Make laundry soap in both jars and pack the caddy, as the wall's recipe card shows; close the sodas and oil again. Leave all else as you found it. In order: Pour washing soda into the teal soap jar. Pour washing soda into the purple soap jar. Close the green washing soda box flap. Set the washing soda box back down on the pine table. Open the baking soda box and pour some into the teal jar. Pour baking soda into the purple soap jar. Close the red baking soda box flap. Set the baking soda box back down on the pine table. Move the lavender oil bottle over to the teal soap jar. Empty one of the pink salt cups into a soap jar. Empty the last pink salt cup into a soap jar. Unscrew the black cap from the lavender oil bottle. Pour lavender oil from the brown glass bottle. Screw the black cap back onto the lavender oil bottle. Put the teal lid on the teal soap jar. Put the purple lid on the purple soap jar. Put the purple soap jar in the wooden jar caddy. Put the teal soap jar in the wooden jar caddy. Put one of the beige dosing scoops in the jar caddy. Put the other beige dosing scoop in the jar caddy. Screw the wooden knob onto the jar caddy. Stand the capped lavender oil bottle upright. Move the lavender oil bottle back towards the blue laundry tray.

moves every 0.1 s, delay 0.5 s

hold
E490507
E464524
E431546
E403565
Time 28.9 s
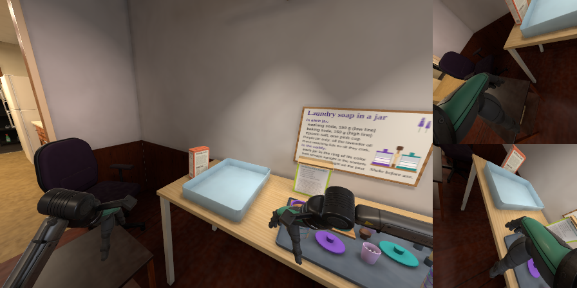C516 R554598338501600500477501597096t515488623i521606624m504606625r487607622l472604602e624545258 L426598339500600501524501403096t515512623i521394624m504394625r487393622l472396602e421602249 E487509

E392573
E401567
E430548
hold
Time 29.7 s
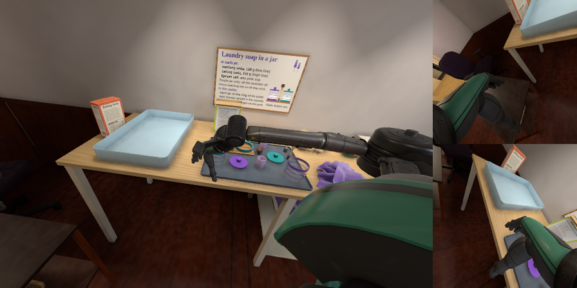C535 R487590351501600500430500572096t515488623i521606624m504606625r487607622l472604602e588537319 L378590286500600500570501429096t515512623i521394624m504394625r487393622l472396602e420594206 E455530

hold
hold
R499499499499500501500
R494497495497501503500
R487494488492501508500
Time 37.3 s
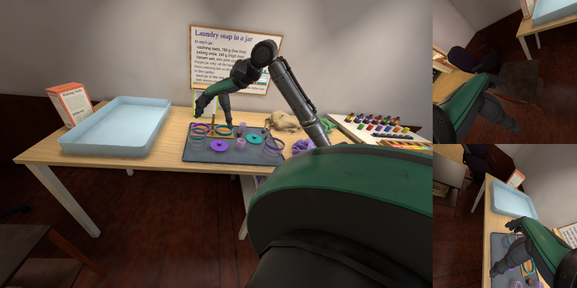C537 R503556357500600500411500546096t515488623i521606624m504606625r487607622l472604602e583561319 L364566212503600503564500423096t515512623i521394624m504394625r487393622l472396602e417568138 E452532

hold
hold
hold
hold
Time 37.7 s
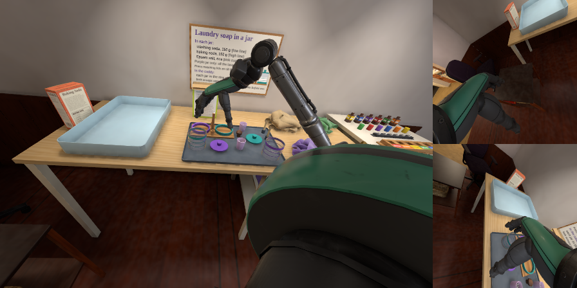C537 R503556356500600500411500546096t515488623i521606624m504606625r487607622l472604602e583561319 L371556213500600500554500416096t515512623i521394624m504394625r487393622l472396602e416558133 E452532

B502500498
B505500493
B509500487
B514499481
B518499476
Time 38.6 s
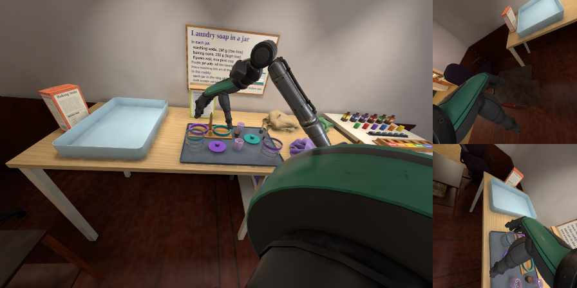C537 R503556357500600501411500546096t515488623i521606624m504606625r487607622l472604602e583561319 L371556213500600500554500416096t515512623i521394624m504394625r487393622l472396602e415558134 E452532

B535497451
B537497448
B540496444
B542496441
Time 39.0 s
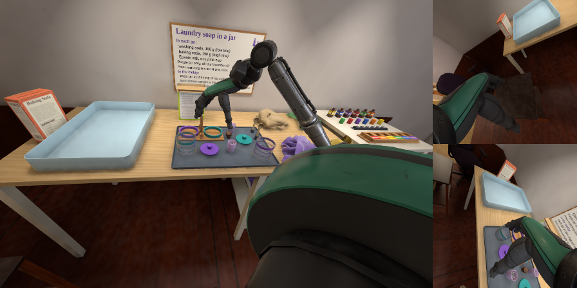C537 R503556357500600500411500546096t515488623i521606624m504606625r487607622l472604602e583561319 L371556213500600500554500416096t515512623i521394624m504394625r487393622l472396602e415558134 E452532

B544496439
B545496437
B546495436
B547495435
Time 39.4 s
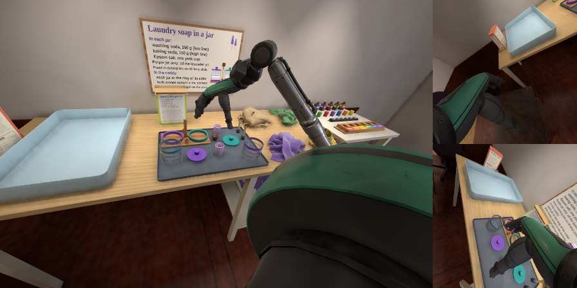C537 R503556357500600500411500546096t515488623i521606624m504606625r487607622l472604602e583561319 L371556213500600500554500416096t515512623i521394624m504394625r487393622l472396602e416558134 E452532

B547496435
B546496435
B546496436
B545496438
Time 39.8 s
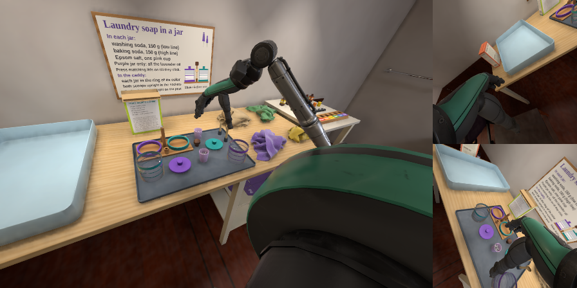C537 R503556357500600500411500546096t515488623i521606624m504606625r487607622l472604602e584561319 L371556213500600500554500416096t515512623i521394624m504394625r487393622l472396602e416558134 E452532

B544496440
B542496442
B540496444
B537497448
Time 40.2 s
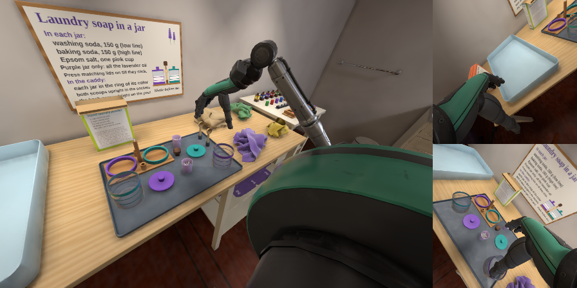C537 R503556357500600500411500546096t515488623i521606624m504606625r487607622l472604602e583561319 L371556213500600500554500416096t515512623i521394624m504394625r487393622l472396602e416558134 E452532

B534497452
B531498457
R501499499 B528498461
B525498466
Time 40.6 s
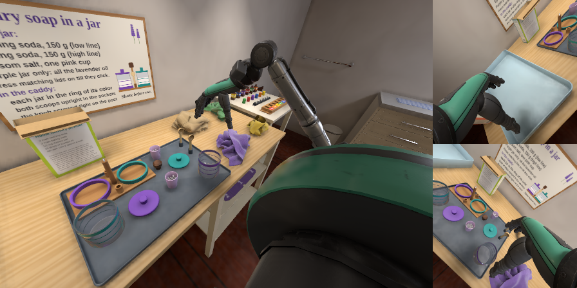C537 R503556356500600500411500546096t515488623i521606624m504606625r487607622l472604602e584561319 L371556213500600500554500416096t515512623i521394624m504394625r487393622l472396602e416558133 E452532

B521498471
B517499477
B512500482
B508500488
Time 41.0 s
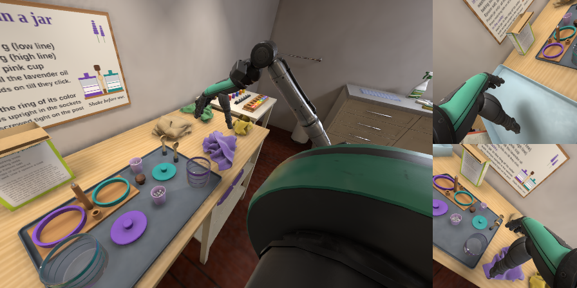C537 R503556356500600500411500546096t515488623i521606624m504606625r487607622l472604602e583561319 L371556213500600500554500416096t515512623i521394624m504394625r487393622l472396602e416558133 E452532

B504500494
hold
hold
hold
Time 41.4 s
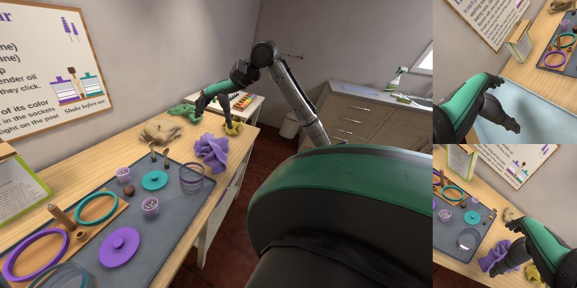C537 R503556356500600500411500546096t515488623i521606624m504606625r487607622l472604602e583561318 L371556213500600500554500416096t515512623i521394624m504394625r487393622l472396602e416558133 E452532

hold
hold
E502500
E519502
